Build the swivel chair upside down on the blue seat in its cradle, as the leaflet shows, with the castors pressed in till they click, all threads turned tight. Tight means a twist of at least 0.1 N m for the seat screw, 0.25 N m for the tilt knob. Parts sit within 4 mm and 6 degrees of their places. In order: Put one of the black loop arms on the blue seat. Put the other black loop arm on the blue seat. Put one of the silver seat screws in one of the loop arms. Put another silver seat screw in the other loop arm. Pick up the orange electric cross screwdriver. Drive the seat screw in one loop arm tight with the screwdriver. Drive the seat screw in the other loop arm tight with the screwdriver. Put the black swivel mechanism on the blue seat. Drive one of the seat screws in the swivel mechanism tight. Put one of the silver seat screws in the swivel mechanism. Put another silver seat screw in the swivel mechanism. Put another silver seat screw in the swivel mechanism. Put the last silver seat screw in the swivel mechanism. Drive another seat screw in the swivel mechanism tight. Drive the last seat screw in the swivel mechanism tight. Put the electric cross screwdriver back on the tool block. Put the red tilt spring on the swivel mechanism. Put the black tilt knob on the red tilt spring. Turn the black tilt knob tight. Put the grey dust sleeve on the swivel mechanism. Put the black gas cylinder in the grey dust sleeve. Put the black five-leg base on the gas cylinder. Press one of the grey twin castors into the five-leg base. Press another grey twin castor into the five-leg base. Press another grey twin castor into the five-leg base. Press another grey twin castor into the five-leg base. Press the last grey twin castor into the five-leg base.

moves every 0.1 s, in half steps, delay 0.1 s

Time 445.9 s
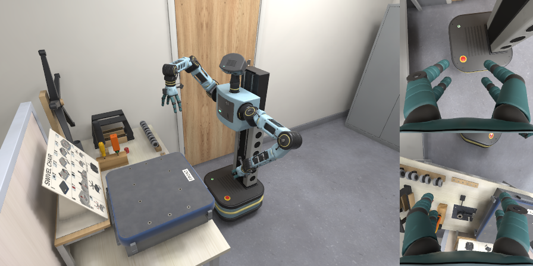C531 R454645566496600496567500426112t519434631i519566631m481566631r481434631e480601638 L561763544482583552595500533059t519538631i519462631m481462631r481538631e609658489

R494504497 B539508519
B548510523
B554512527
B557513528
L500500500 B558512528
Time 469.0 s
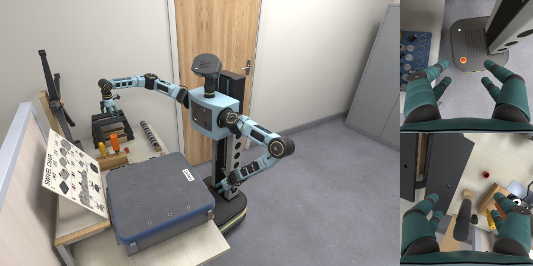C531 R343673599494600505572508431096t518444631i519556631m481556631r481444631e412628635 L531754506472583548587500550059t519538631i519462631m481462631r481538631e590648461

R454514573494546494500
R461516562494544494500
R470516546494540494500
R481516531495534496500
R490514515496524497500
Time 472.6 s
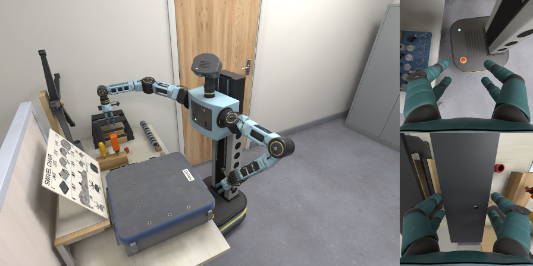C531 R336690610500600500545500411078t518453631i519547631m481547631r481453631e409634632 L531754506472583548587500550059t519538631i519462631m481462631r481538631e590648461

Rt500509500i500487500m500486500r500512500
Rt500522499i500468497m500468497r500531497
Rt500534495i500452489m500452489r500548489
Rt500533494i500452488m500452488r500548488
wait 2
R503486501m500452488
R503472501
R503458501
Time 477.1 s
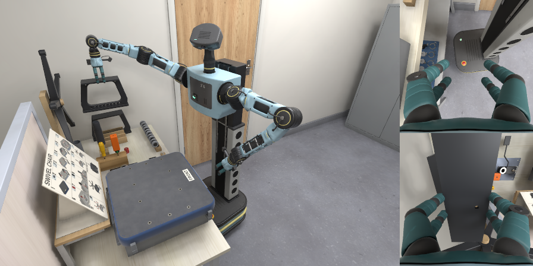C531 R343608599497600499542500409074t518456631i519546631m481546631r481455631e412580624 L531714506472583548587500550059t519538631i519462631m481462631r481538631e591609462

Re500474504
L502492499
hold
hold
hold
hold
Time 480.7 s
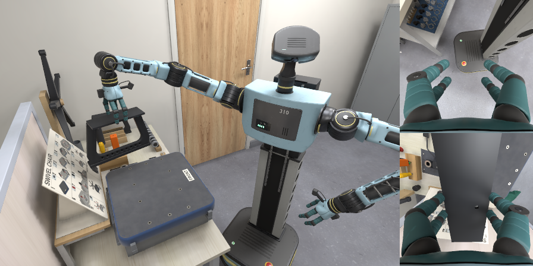C531 R413606463498600498564500423074t518456631i519546631m481546631r481456632e472576506 L619712421461583539571500571059t519538631i519462631m481462631r481538631e687606393

hold
hold
R517496489501494502500
R532496471501486502500
R553496446500476500500
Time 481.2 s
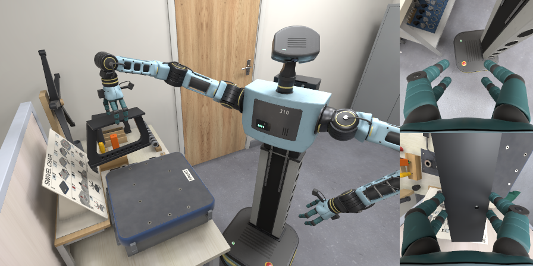C531 R415606460497600498567500426074t518456631i519546631m481546631r481456631e473576507 L618712422461583539571500571059t519538631i519462631m481462631r481538631e687606393

R569496426500466500500
R584498408502458499500
R595500398502452499500
R601500392502450499500
R602500391500448500500
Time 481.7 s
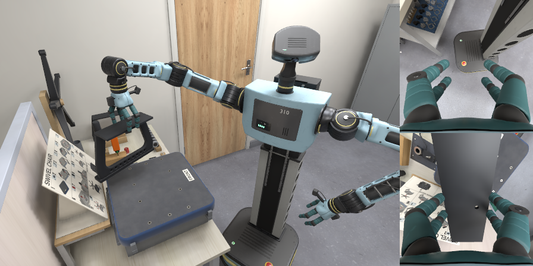C531 R430607443498600499585501447074t518456631i519546631m481546631r481456632e473575503 L618712421461583539571500571059t519538631i519462631m481462631r481538631e687606393

R602500394500448500500e510484447
R600502395499448498500e513484440
R598504396502448499500e517486431
R596506397502448499500e521488427
R596506400500448500500
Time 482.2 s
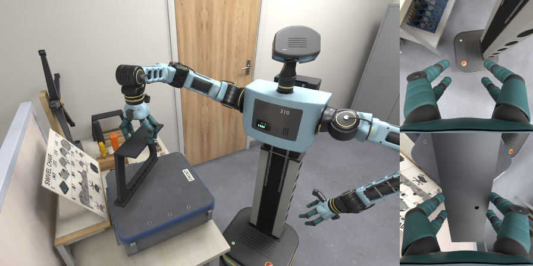C531 R451608419499600499599500484074t518456631i519546631m481546631r481456632e475573491 L619712421461583539571500571059t519538631i519462631m481462631r481538631e687606393

R593508403500448500500
R591508407500448500500
R585510410500448500500
R583512414500450500500
R580516417500450500500
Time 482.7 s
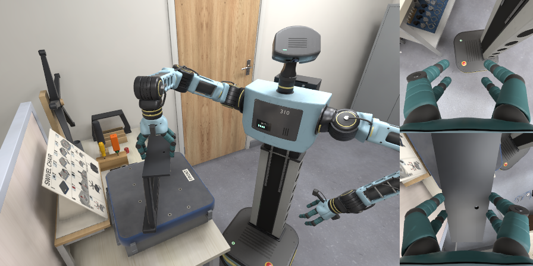C531 R469611399500600500598500521074t518456631i519546631m481546631r481456631e481572475 L619712421461583539571500571059t519538631i519462631m481462631r481538631e687606393

R576518422498450501500
R572520427498448501500
R566522434498448501500
R562524439498448501500
R557528446498448501500
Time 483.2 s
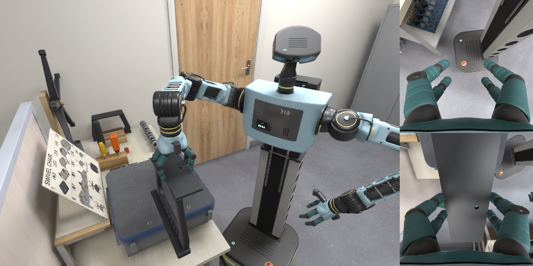C531 R482616386500600501586499552074t518456631i519546631m481546631r481456631e490575460 L619712421461583539571500571059t519538631i519462631m481462631r481538631e687606393

R553530451498450501500
R546534459498450501500
R540536464498450501500
R533542473499448503500
R526546481499448503500
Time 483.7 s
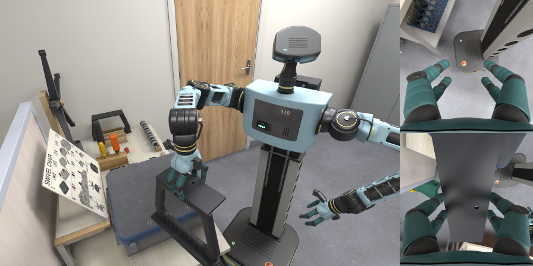C531 R491624376500600501561499579074t518456631i519546631m481546631r481456631e497580452 L619712421461583539571500571059t519538631i519462631m481462631r481538631e687606393

R519550489498448501500
R513554499498450501500
R504560507498450501500
R498566517498450501500
R489572526500450500500
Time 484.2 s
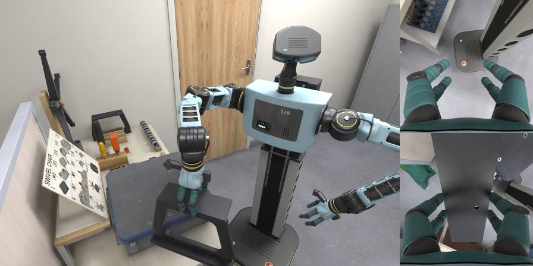C531 R494638375499600501525500597074t518456631i519546631m481546631r481456631e494585452 L619712421461583539571500571059t519538631i519462631m481462631r481538631e687606393

R484578534499450498500e458524532
R476584540499450498500
R470592546499450498500
R466600550500448500500
R465606553500450500500
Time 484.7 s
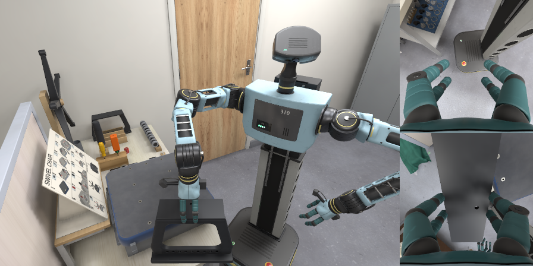C531 R488657383499600501488499599074t518456631i519546631m481546631r481456632e485592459 L619712421461583539571500571059t519538631i519462631m481462631r481538631e687606394

R468610550499450498500
R471608543499454498500
R478598535499460498500
R486582524498468501500
R493558513498478501500
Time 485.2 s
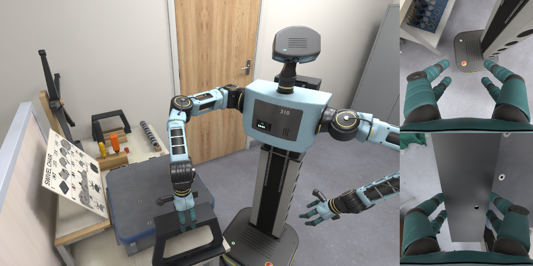C531 R483679390499600501459499591074t518456631i519546631m481546631r481456632e480602464 L619712421461583539571500571059t519538631i519462631m481462631r481538631e687606394

R498536508498486501500
R500516504
R500506504499496498500
hold
hold
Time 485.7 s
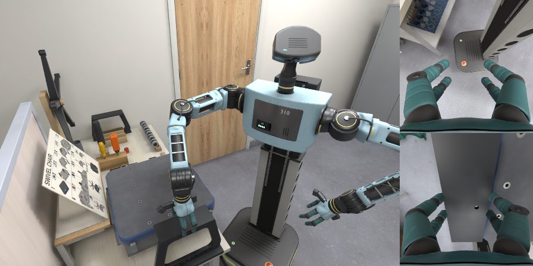C531 R483683391500600501455499589074t518456631i519546631m481546631r481456632e480604464 L619712421461583539571500571059t519538631i519462631m481462631r481538631e687606394

R501494502497500499500
hold
hold
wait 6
R498496505
hold
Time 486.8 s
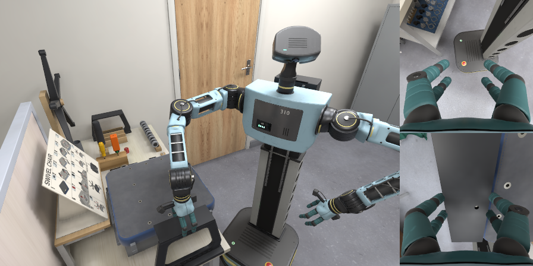C531 R483682391500600500455500589074t518456631i519546631m481546631r481456632e479604464 L619712421461583539571500571059t519538631i519462631m481462631r481538631e687606394

hold
hold
hold
R481498520
R460498536499500498500
R443500550
